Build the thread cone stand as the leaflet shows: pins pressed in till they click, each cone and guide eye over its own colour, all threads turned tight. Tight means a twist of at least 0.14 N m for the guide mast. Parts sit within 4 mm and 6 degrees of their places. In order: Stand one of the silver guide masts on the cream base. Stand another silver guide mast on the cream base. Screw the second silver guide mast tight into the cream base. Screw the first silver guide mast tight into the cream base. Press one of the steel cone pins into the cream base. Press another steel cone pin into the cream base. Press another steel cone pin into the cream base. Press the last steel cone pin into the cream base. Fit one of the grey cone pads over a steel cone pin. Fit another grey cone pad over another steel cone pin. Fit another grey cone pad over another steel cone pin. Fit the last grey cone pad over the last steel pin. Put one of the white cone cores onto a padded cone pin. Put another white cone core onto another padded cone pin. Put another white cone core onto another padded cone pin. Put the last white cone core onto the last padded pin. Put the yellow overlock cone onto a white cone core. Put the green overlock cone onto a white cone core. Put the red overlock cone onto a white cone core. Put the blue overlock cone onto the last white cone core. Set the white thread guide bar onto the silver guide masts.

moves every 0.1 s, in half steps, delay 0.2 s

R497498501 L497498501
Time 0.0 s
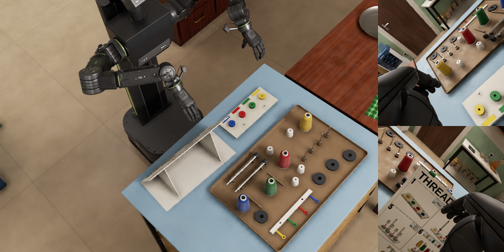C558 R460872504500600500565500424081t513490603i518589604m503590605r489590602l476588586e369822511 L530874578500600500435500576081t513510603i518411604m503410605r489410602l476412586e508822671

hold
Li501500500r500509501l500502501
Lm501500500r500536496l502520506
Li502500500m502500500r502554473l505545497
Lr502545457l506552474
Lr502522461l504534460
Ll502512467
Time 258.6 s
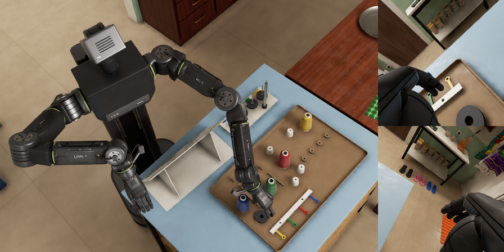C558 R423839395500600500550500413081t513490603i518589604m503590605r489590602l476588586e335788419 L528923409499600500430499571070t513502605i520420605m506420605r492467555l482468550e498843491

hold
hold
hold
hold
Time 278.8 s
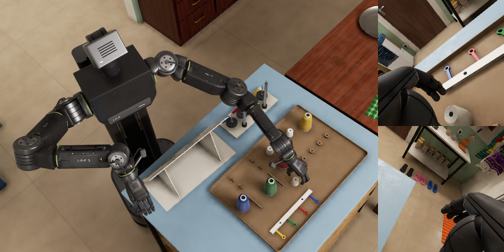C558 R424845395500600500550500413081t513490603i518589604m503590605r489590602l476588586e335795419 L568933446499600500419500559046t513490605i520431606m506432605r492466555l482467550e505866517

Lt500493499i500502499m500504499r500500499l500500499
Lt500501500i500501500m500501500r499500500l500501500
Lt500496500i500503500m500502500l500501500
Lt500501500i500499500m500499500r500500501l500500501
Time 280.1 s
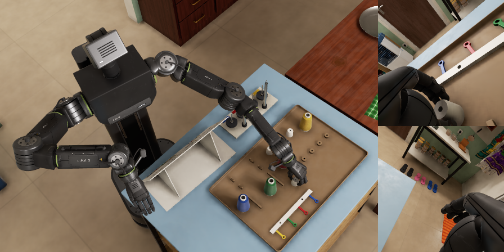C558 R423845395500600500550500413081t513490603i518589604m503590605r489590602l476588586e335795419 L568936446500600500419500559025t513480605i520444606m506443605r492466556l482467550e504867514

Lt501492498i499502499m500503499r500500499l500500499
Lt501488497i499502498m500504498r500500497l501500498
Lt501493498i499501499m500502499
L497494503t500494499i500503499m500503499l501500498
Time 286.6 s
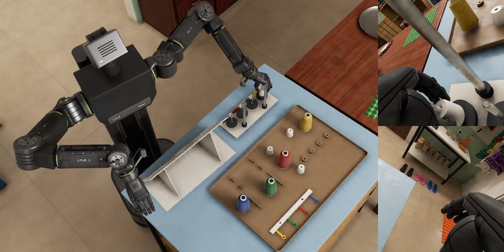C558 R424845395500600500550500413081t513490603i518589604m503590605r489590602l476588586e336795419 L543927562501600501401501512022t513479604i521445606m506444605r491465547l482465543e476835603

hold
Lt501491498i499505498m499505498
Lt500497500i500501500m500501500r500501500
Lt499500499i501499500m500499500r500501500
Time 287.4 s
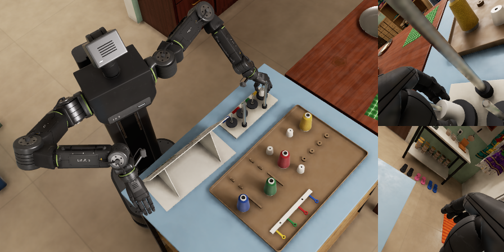C558 R424845395500600500550500413081t513490603i518589604m503590605r489590602l476588586e336795419 L543927562501600501401501512026t513481604i521443605m506442605r491465547l482465543e476835603

Lt500507500i500490500m500492500l501502502
Lt500505500i500492500r500501505l501502504
Li499496500r500501504l500501503
Lt500501500l500501503
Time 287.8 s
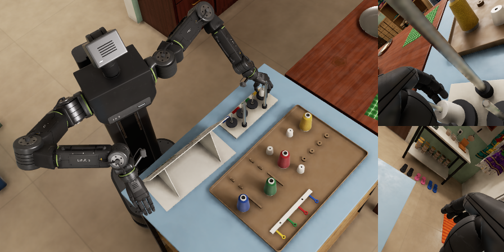C558 R424845395500600500550500413081t513490603i518589604m503590605r489590602l476588586e336795419 L543927562501600501401501512040t513487604i521434605m506435606r492465549l482466545e476835603

Lr500500502l500500504
hold
Lr500500502l501500501
L497494501r500500502l501500501
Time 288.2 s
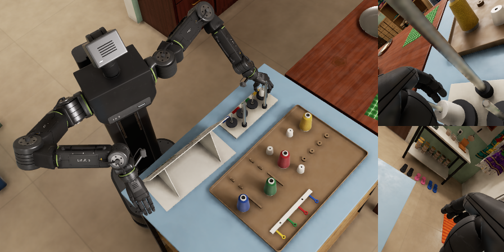C558 R424845395500600500550500413081t513490603i518589604m503590605r489590602l476588586e336795419 L543927562501600501401501512042t513488604i520433605m506433606r492466553l482467549e476835603

L497472501
L500446500r500500502l500500501
L509420493
L525410484
L557430466
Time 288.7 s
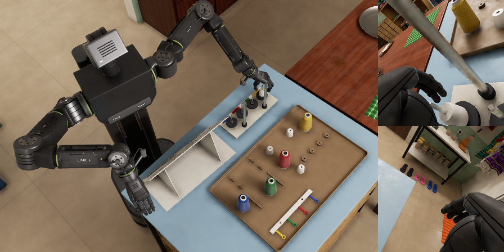C558 R424845395500600500550500413081t513490603i518589604m503590605r489590602l476588586e336795419 L543921562501600501401501511042t513488604i520433605m506433606r492466555l482467550e475829603

L587460449
L607484439e583514441
L615494436498498499500e587526432
L614494433e582534428
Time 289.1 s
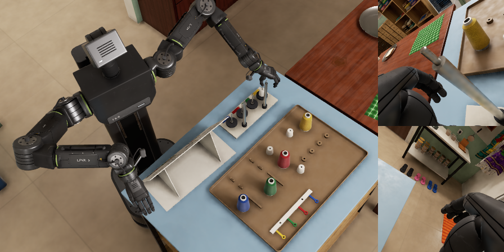C558 R423845395500600500549500413081t513490603i518589604m503590605r489590602l476588586e336795419 L554910556501600501401501512042t513488604i520433605m506433606r492466555l482467550e485825597

L610492427e578538422
L599490417
L584490405501498498500
L548490392
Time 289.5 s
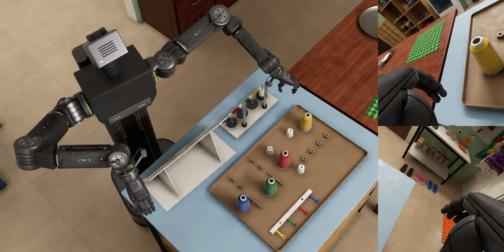C558 R424845395500600500550500413081t513490603i518589604m503590605r489590602l476588586e335795419 L574910544500600500401500511042t513488604i520433605m506433606r492466556l482467550e498831584

L511490383500498500500
L468494384
L439506393
L434532412
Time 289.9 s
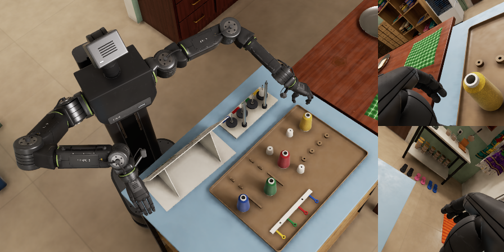C558 R424845395500600500550500413081t513490603i518589604m503590605r489590602l476588586e335795419 L582909525499600500401499510042t513488604i520433605m506433606r492466556l482467550e506835572

L444558433
L465570457
L480564478
L492540493
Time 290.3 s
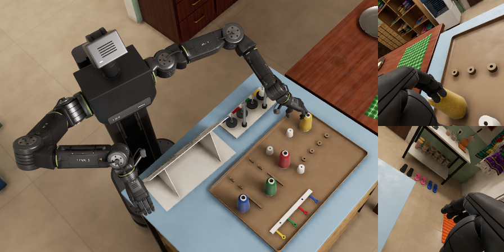C558 R423845395500600500550500413081t513490603i518589604m503590605r489590602l476588586e335795419 L572915510500600500400500510042t513488604i520433605m506433606r492466556l482467550e508838567

hold
L496502501
hold
hold
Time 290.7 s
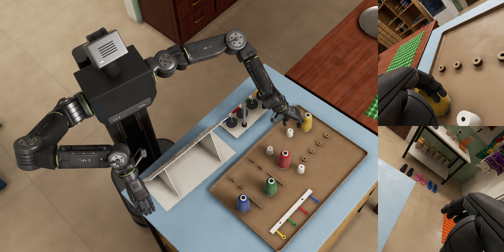C558 R424845395500600500550500413081t513490603i518589604m503590605r489590602l476588586e335795419 L571922508500600500400500510042t513488604i520433605m506433606r492466556l482467550e509840564

L496516499
L497534497
L496552499
L496558499
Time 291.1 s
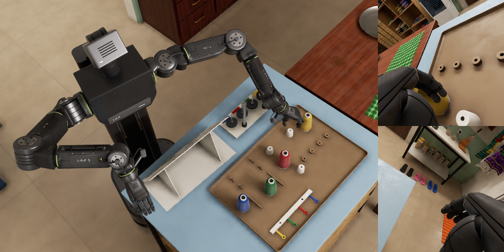C558 R423845395500600500550500413081t513490603i518589604m503590605r489590602l476588586e335795419 L571924508500600500401500510042t513488604i520433605m506433606r492466556l482467550e510841563

L496554499
L496542499
L497524501
L497510501
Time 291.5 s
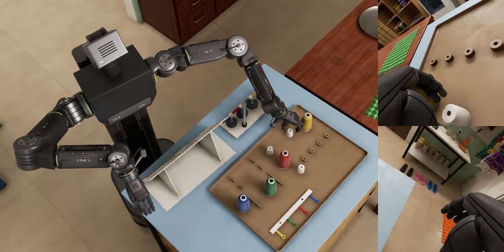C558 R424845395500600500550500413081t513490603i518589604m503590605r489590602l476588586e335795419 L571934508500600500401500510042t513488604i520433605m506433606r492466556l482467550e511845559

hold
hold
hold
Lt500495500i500505500m500505500
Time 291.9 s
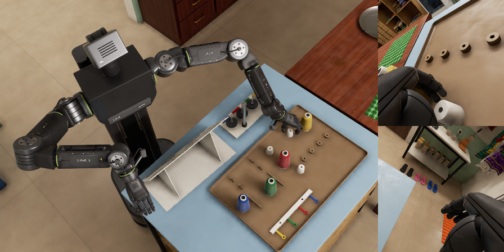C558 R424845395500600500550500413081t513490603i518589604m503590605r489590602l476588586e335795419 L571936508500600500400500510042t513488604i520433605m506433606r492466556l482467550e511846558

hold
Lt500495500i500505500m500506500
Lt500496500i500506500m500506500
Lt500496500i500505500m500506500
Lt500496500i500506500m500506500
Lt500496500i500506500m500506500
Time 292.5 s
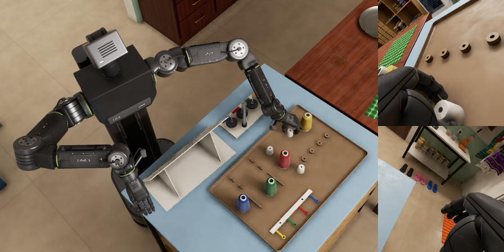C558 R424845395500600500550500413081t513490603i518589604m503590605r489590602l476588586e335795419 L571936508500600500400500510029t513482604i520440606m506441606r492466556l482467550e511846558

Lt500501500i500506500m500501500
Lt500498500i500501500m500502499
Lt500492498i500502499m500504498r500500499l500500499
Lt501487497i499503498m499505498r500500497l501500498
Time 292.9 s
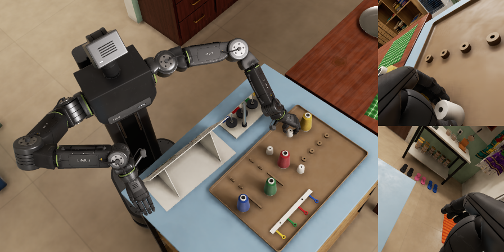C558 R424845395500600500550500413081t513490603i518589604m503590605r489590602l476588586e335795419 L571936508500600500400500510025t513482605i520445606m506444606r492466556l482467550e511846558

Lt501490498m499504499
L496484501t501490498i499505499m500505498l501500498
L495458502498502499500r500500498l500500498
L491426507498508499500m500506498r500500498
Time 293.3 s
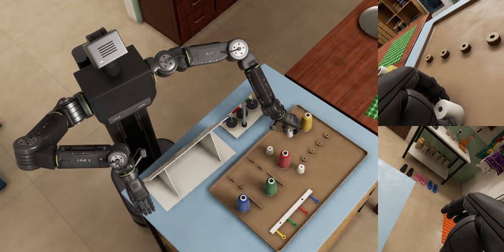C558 R424845395500600500550500413081t513490603i518589604m503590605r489590602l476588586e335795419 L570936508500600500400500510023t513480604i520444605m505445606r492466553l483467548e511845558

L484400515500514500500r500500498l500500498
L473386526500520500500t500488497i499506498r500500498
L460384541500522500500t501487497m500506498r500500498l500499498
L446394555500526500500r500500498e447450600
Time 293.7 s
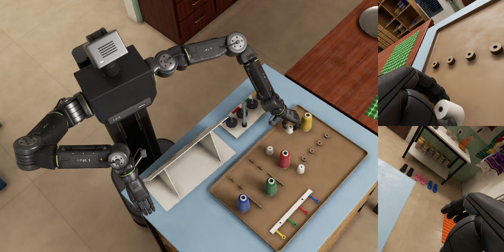C558 R424845395500600500550500413081t513490603i518589604m503590605r489590602l476588586e335795419 L570926509500600500401500514023t513480604i520445606m505445605r492466551l482467547e509841564

L435406566499528502500t501487497r500499498l500499498e433456601
L426420575499528502500
L419430581499528502500
L416436584499528502500
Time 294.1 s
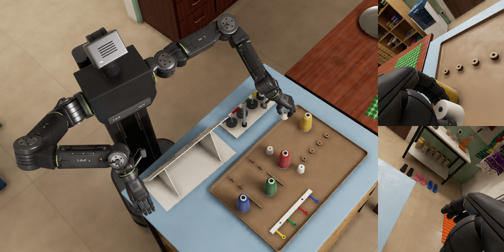C558 R424845395500600500550500413081t513490603i518589604m503590605r489590602l476588586e335795419 L560906519501600500405501530023t513480604i520445605m505445605r492466549l482466544e497830585

L415438586501530503500r500499499l500499499
L415440588502528501500e394436563
L413444587500528500500e387432552
L419466583499526502500e396440541
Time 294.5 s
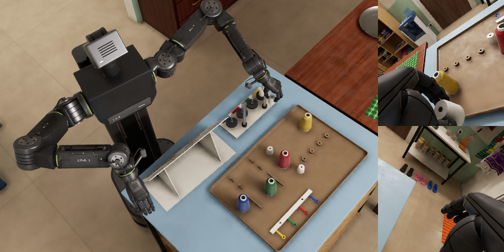C558 R424845395500600500550500413081t513490603i518589604m503590605r489590602l476588586e336795419 L546895533500600500411500545023t513480604i520445605m505445605r492465548l482465543e479819599

L426504575499524502500e421456524
L445536557499518502500
L466554534499514502500
L484546515
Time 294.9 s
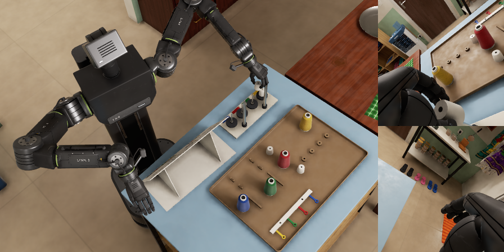C558 R423845395500600500550500413081t513490603i518589604m503590605r489590602l476588586e336795419 L533891547501600500419501558023t513480604i520445605m505445605r492464547l482465543e464811605

L493528506
L497510503500502500500
hold
L496498501
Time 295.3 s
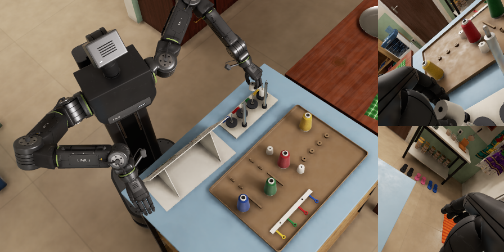C558 R424845395500600500550500413081t513490603i518589604m503590605r489590602l476588586e336795419 L530898550500600499422500562023t513480604i520445605m505445605r492464547l482465543e465813605

hold
L498508499503500499500
L500528500503500497500
L499542502
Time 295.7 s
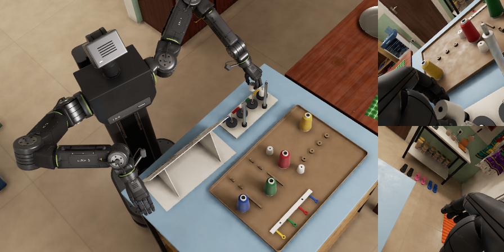C558 R423845395500600500550500413081t513490603i518589604m503590605r489590602l476588586e336795419 L530898550500600499422500562023t513480604i520445605m505445605r492464547l482465543e465813605

L501548503502500494500
L499540502
L497526501
L497514501
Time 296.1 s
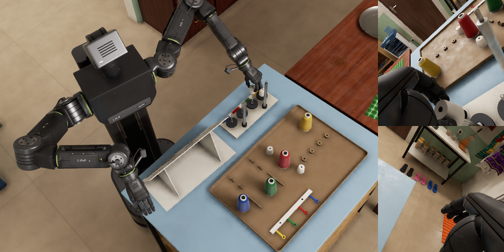C558 R424845395500600500550500413081t513490603i518589604m503590605r489590602l476588586e336795419 L530906550502600501422501563023t513480604i520445605m505445605r492464547l482465543e467820606

L497512501
L497512501
L497514501
L497510501
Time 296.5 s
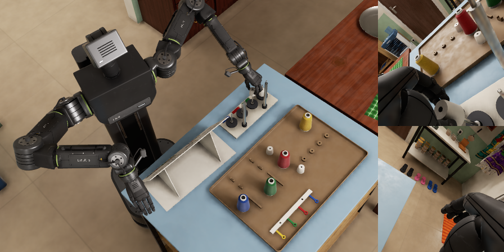C558 R424845395500600500550500413081t513490603i518589604m503590605r489590602l476588586e336795419 L530909550503600501422501562023t513480604i520445605m505445605r492464547l482465543e467823607

L497506501
hold
hold
hold
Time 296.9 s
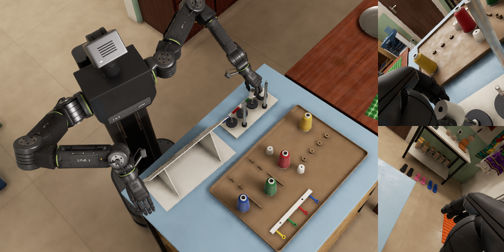C558 R424845395500600500550500413081t513490603i518589604m503590605r489590602l476588586e336795419 L530911550503600501422501563023t513480604i520445605m505445605r492464547l482465543e467825607

L496520499
L496544499
L496564501
L497568501
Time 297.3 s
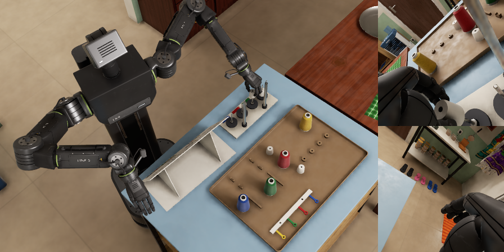C558 R423845395500600500550500413081t513490603i518589604m503590605r489590602l476588586e336795419 L530914550503600501422501562023t513480604i520445605m505445605r492464547l482465543e468828607

L497560501
L496544501
L496524501
hold
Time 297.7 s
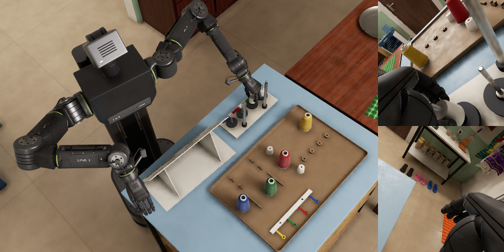C558 R424845395500600500550500413081t513490603i518589604m503590605r489590602l476588586e336795419 L530925550503600501422501563023t513480604i520445605m505445605r492464547l482465543e469837606

hold
hold
Lt500490498i500505499m500505499
Lt500497500i500502500m500502500
Lt500501500i500499500m500499500
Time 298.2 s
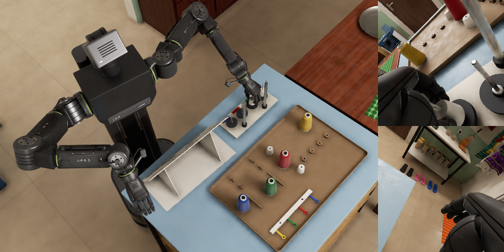C558 R423845395500600500550500413081t513490603i518589604m503590605r489590602l476588586e336795419 L530927550503600501422501563023t513480604i520445605m505445605r492464547l482465543e469838606

Lt500501500i499499500
Lt500502500i500498500m500498500
Lt500502500i500497500m500497500
Lt500505500i500493500m500493500r500500501l500501501
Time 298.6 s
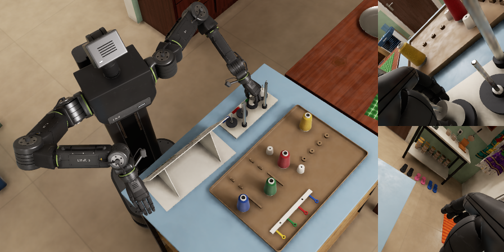C558 R424845395500600500550500413081t513490603i518589604m503590605r489590602l476588586e336795419 L530927550503600501422501563026t513482605i519443606m506443606r492464547l482465543e469838606

Lt500506500i500491500m500490500r500502503l500500502
Lt500504500m500492499r500501505l500501503
Lm500496499r500501503l501502504
Lr500500502l501502504
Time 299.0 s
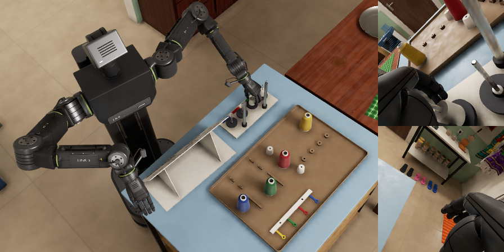C558 R424845395500600500550500413081t513490603i518589604m503590605r489590602l476588586e336795419 L530927550503600501422501562040t512487605i520435606m506434606r492466550l481465545e469838606

Lr500500502l500500502
Ll500500502
hold
L497494501r500500502
L497472501l500500501
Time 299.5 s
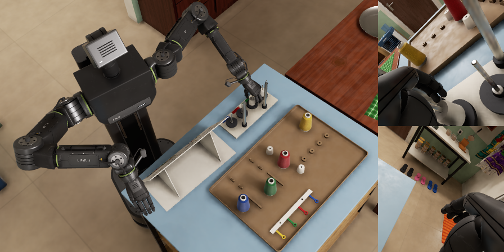C558 R424845395500600500550500413081t513490603i518589604m503590605r489590602l476588586e336795419 L530927550503600501422501563042t512488605i520434606m506433605r492466553l482467549e469838606

Re500500500 L496444501e492458505
L493412495500502500500r500500501e488430504
L484390486500506500500e482412502
L467386467500512500500
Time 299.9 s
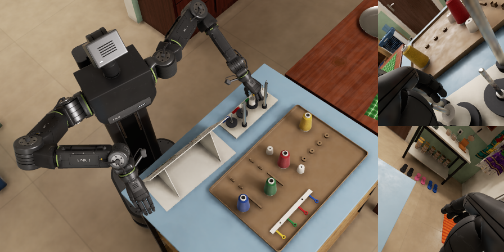C558 R424845395500600500550500413081t513490603i518589604m503590605r489590602l476588586e336795419 L530919550503600501422501563042t512488605i520434606m506433605r492466555l482467550e468832607

L456394446500518500500
L460410422499522502500
L477426400499526502500
L503446386499528502500e568494465
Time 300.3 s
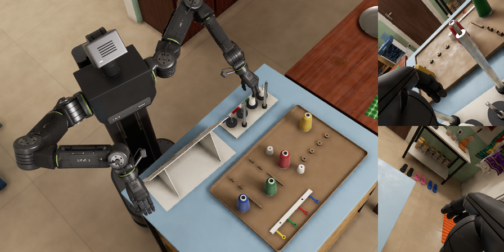C558 R423845395500600500550500413081t513490603i518589604m503590605r489590602l476588586e336795419 L524900542503600502428501569042t512488605i520434606m506433605r492466555l482467550e466818606

L525464379499528502500e588516458
L540476378499528502500e602530443
L548486379499528502500e602534435
L553494379497530501500e602544424
